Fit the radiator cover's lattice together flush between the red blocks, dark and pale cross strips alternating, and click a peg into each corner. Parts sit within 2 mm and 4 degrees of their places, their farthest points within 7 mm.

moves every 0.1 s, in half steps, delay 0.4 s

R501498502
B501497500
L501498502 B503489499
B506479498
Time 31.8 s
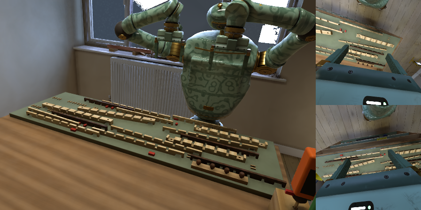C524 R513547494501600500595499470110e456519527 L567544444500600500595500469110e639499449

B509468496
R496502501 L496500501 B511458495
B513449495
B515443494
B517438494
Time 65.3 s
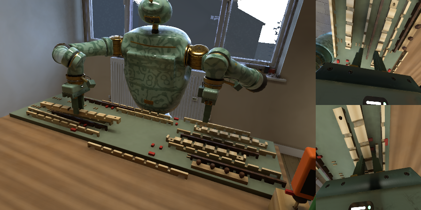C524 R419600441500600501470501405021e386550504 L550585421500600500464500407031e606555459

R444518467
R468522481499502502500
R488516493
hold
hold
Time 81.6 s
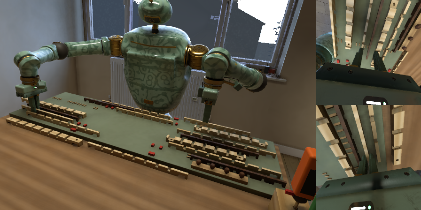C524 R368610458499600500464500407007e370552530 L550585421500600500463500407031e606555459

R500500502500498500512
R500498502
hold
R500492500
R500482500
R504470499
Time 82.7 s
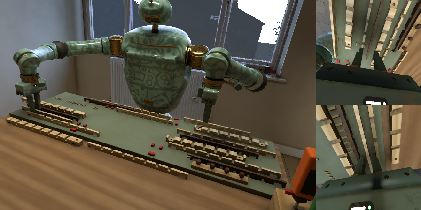C524 R369607458499600500464500407019e370551530 L550585421500600500463500407031e606555459

R586496448
R581504451
R570510458
R547518474
R524522488
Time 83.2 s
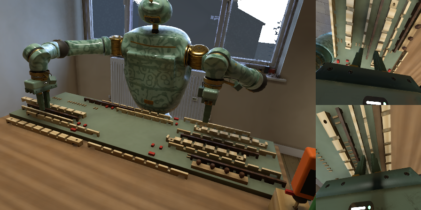C524 R387600446499600500464500407016e375548518 L550585421500600500464500407031e606555459

R507514496
R502504500
hold
hold
R498512500
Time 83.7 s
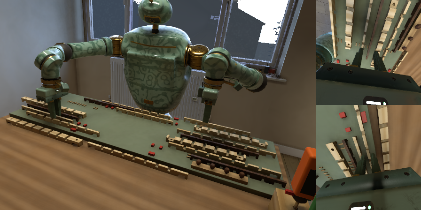C524 R400604438499600500464500407016e384550508 L550585421500600500463500407031e606555459

R500526502
R500530502
R500522502
R500512500
R500506500
hold
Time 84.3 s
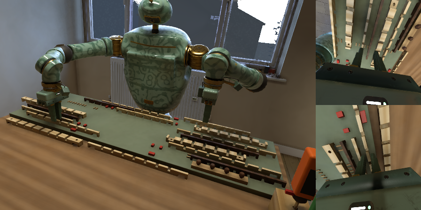C524 R400608438499600500465500406016e384552508 L550586421500600500464500407031e606555459

hold
R500498502500502500484
hold
R500498500500500500500
hold
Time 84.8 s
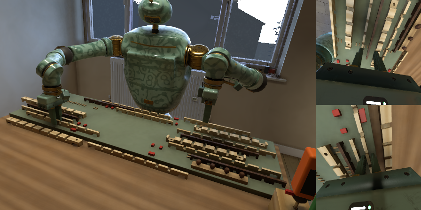C524 R400611437499600500464500407016e384554508 L550585421500600500464500407031e606555459

R500496502
R500484502e498500500
R499468502
R487458505
R470454514
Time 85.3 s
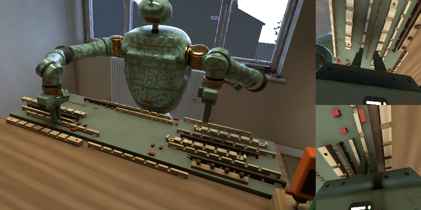C524 R400611437499600500464500407007e384554508 L550585421500600500463500407031e606555459

R442464525
R418480535
R405492540
R405500540
R408506537
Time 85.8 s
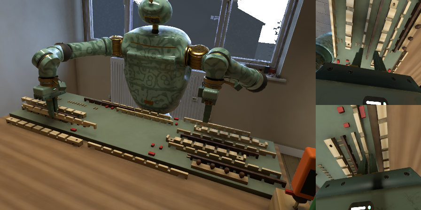C524 R396602439499600500464500407007e382550509 L550585421500600500463500407031e606555459

R418512535
R442524525
R470534514
R491538504
R498532500
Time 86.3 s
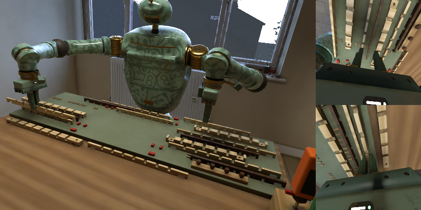C524 R372602449499600500464500407007e374547520 L550585421500600500464500407031e606556459

R500520502
R500510502
hold
hold
hold
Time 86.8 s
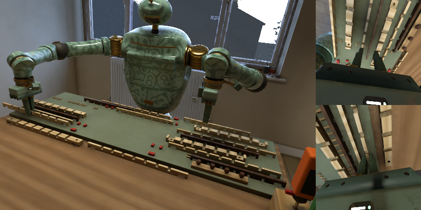C524 R366610452499600501464500407007e372551523 L550585421500600500464500407031e606556459

hold
R500498500500500500510
R500498500500500500507
R500496500
R500494502
R500480502
R507466502
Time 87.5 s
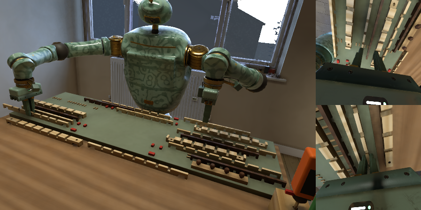C524 R366611452499600501464500407016e372552523 L550585421500600500463500407031e606556459

R533456508
R566456516500500500508
R592468522e493500514
R606484527
R612496528
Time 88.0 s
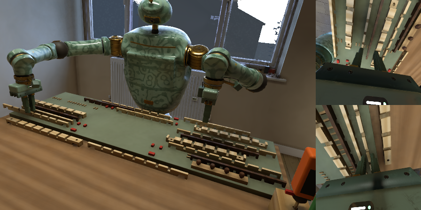C524 R367606452499600500464500407014e372550524 L550585421500600500463500407031e606556459

R614498527
R614498529
R614498529
R614498527
R614498527
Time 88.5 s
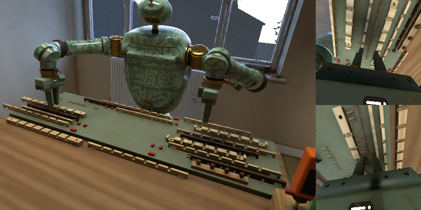C524 R392601458499600500464499407022e371549526 L550585421500600500464500407031e606556459

R614498529
R614498529e537520450
R614498527e544522446
R612498528e551518442
R612498528e559516440
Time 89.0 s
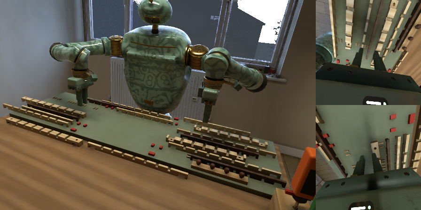C524 R422600464499600500464499407022e375552520 L550585421500600500463500407031e606555459

R612498528e567516440
R612496528e574514440
R610498528500498498500
R606504527e580502449
R595512524e576500458
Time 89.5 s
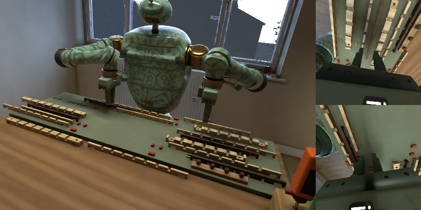C524 R452600471500600500464500407022e387556505 L550585421500600500463500407031e606555459

R566520516e555510474
R535524508e529518491
R513516503e510514500
R503506503
R500500502500500500500
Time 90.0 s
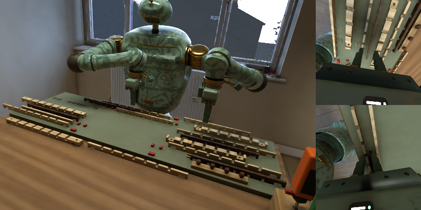C524 R479601478500600500465500406022e408558491 L550585421500600500463500407031e606555459

hold
R500502500
R500514500
R500524500
R500526500
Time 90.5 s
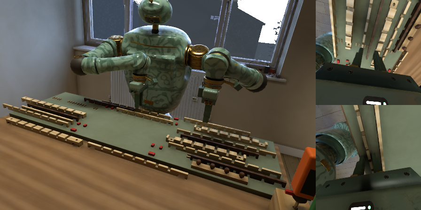C524 R482604478501600500464500407022e411560490 L550585421500600500464500407031e606555459

R500522502
R500514502e498498500
R500506500e498490499
Re498490499
hold
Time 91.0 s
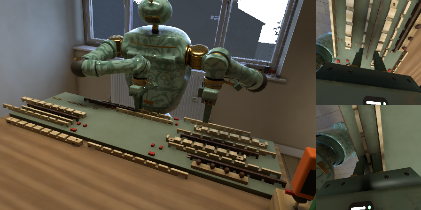C524 R482609478501600500465500407022e411563490 L550586421500600500463500407031e606555459

hold
R500500502500500500478
hold
hold
hold
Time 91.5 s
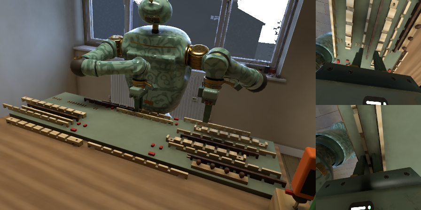C524 R482610478501600500465500407022e411562490 L550585421500600500464500407031e606555459

R500496502
R500482502
R496468501
R480456503
R460454506
R429466512
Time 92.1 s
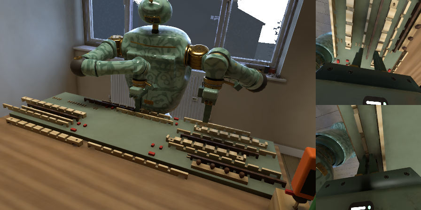C524 R482610478501600500465500407007e411562490 L550586421500600500463500407031e606555459

R403482514
R390494515e403494566
R388498516e407496575
R388500516
R388500516
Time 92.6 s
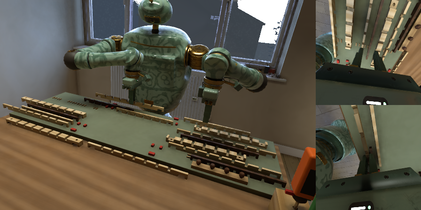C524 R471600480501600499465500406007e403555493 L550586421500600500463500407031e606555459

R386500516
R386500516
R389500517
R391500517
R388500516
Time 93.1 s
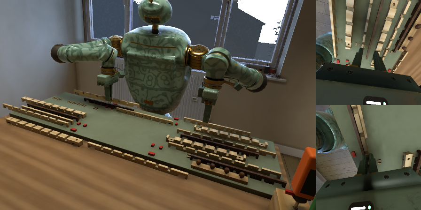C524 R442600484501600499465500406007e379553513 L550585421500600500464500407031e607556459

R388500516
R392504515
R402512512
R430524509
R460536506
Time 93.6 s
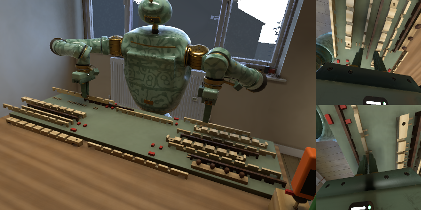C524 R412600488501600500465500406007e366549540 L550585421500600500464500407031e606556459

R484538502
R496534501
R500522502
R500512502
hold
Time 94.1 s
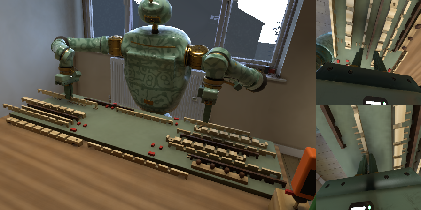C524 R393606491500600500465500406007e363548556 L550585421500600500464500407031e606556459

hold
R500500500500500500512
hold
R502498500
R502494501
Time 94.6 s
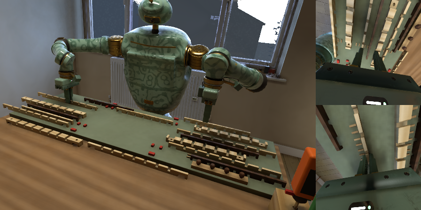C524 R393610491500600500465500406007e363550556 L550585421500600500464500407031e606555459

R500480502
R504466501
R533456500
R566456502500500500503
R591468502
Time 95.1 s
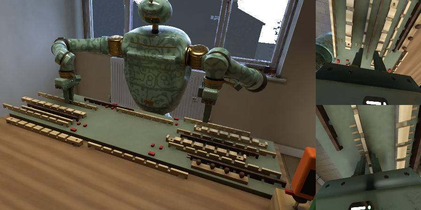C524 R393610491500600500465500406019e363550556 L550585421500600500463500407031e606556459

R604484503
R612492501
R612496503
R608502502
R595510501
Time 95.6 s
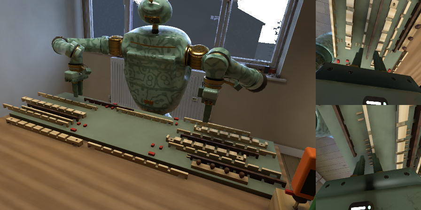C524 R408600491500600499464499407022e364548550 L550585421500600500464500407031e606555459

R566520502
R535524501
R513516503
R504506501
hold
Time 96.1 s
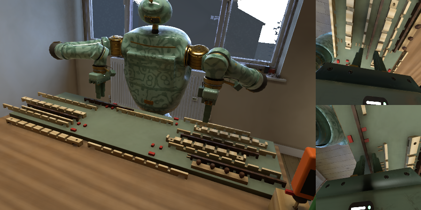C524 R435601490500600500465499407022e371551527 L550585421500600500464500407031e606555459

hold
R500512500
R500526500
R498530500
R499524502
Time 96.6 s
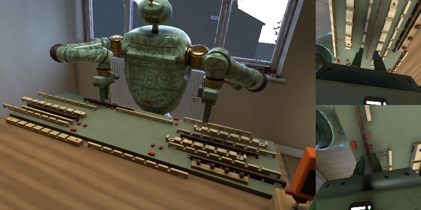C524 R438604491500600500464500407022e373554523 L550585421500600500463500407031e606556459

R500514502
hold
hold
R500500500500500500478
hold
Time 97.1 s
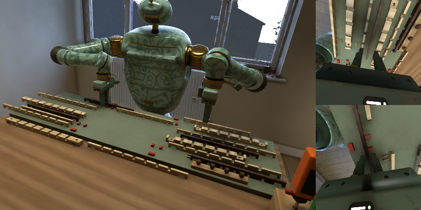C524 R438610491500600500465500407022e373557524 L550585421500600500464500407031e606556459

hold
hold
R500496500
R500482502
R499468502
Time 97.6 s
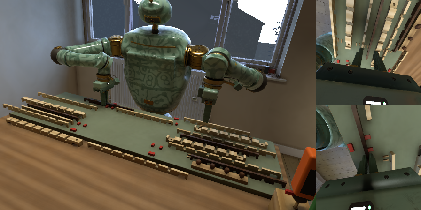C524 R438610491500600500465500406007e373558524 L550585421500600500463500407031e606555459

R484458508
R465454515
R435466529
R411482539
R400494544
R399498542
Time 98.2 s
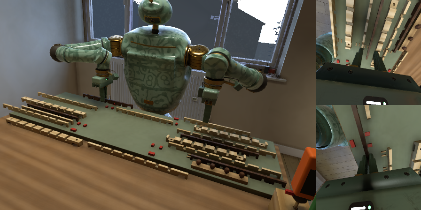C524 R435604491500600499464500407007e372554524 L550586421500600500463500407031e606556459

R401504541
R408512537
R435526529
R465536515
R487538505
